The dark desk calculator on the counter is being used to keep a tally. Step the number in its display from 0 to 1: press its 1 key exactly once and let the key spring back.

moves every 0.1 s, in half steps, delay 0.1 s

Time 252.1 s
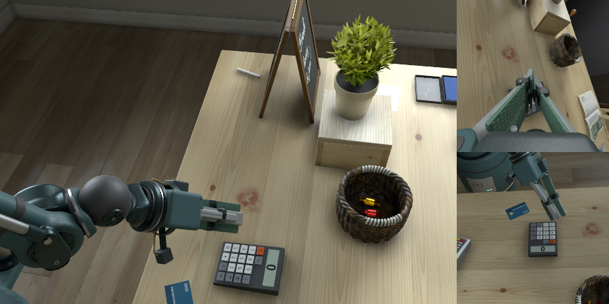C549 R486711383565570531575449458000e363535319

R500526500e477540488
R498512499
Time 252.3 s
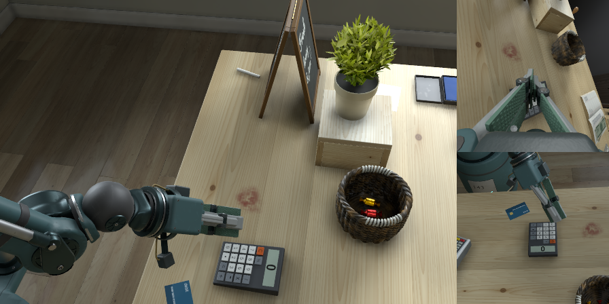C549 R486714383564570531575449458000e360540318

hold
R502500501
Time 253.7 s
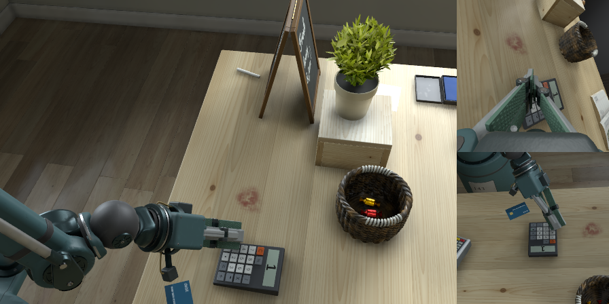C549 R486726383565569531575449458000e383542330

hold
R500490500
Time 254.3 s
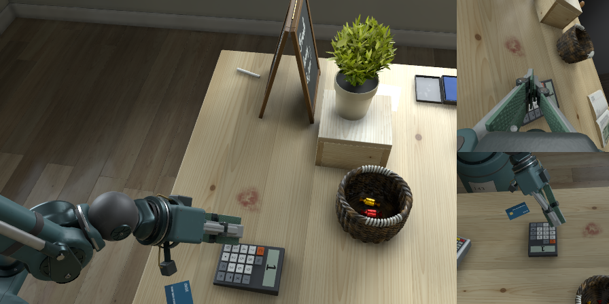C549 R485718383564571531576450458000e365540321

R489440495502500496540
R487440494502500496540
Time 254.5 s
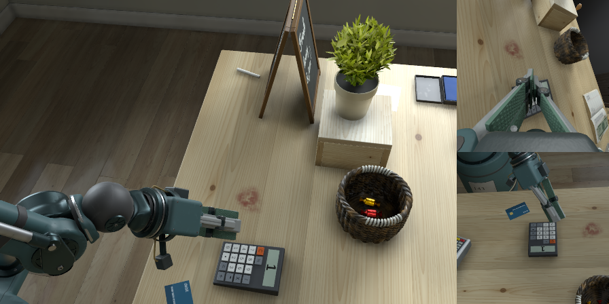C549 R484713382563571530576450458005e358540317

R488440492502500496540
R486440492504500495540
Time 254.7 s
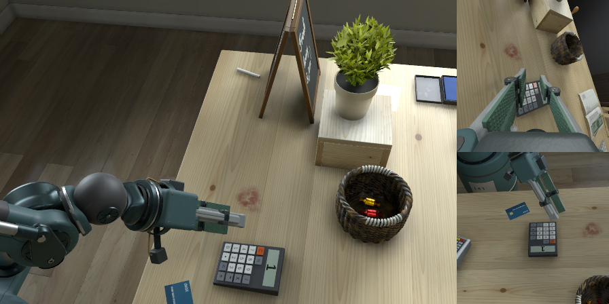C549 R482705382563572530576450459054e339542307

R489450495504500495540
R491462496502500495540
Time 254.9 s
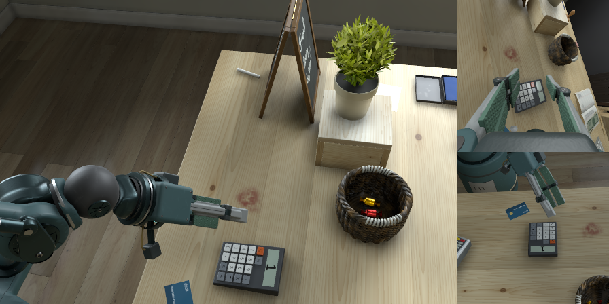C549 R481700381563571531576451458077e333544304

R496474498502500496540
R496486498502500496540
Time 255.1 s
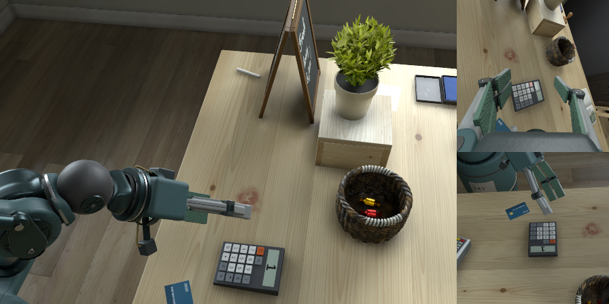C549 R480696380564571531576450458120e324547299

R500494500502500496540
R500498500501500498523
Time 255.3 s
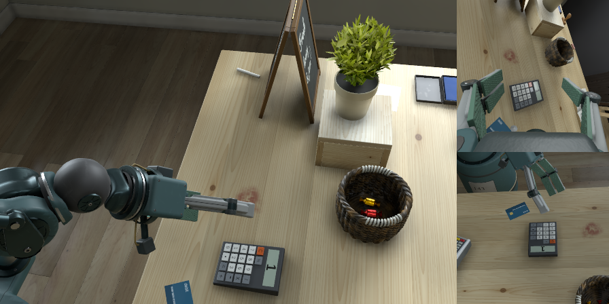C549 R480695380564570531575450458160e323547298

R500500500
hold
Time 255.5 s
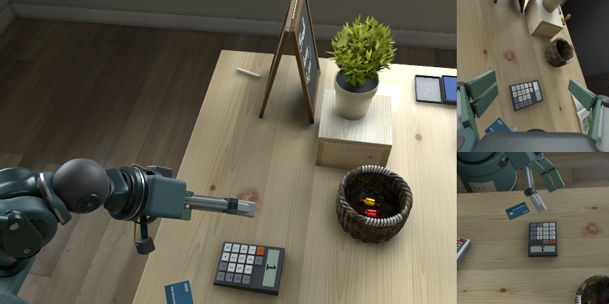C549 R480695381564570531575450458164e323547298

hold
hold
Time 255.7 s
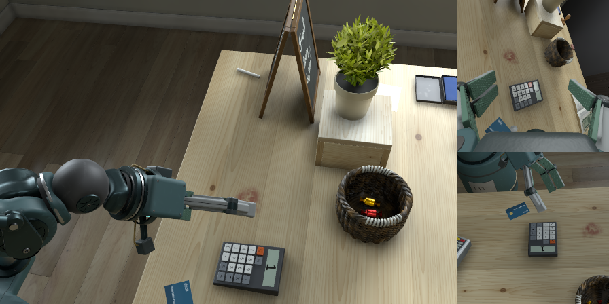C549 R480695380564570531575450458164e323547298

hold
hold
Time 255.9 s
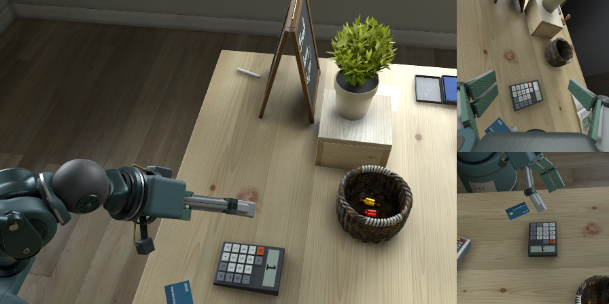C549 R480695380564570531575450458164e323547298

hold
hold
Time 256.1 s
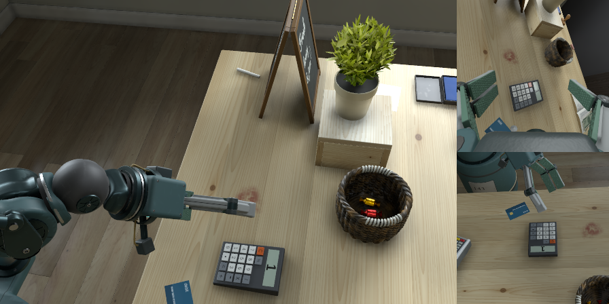C549 R480695380564570531575450458164e323547298

done
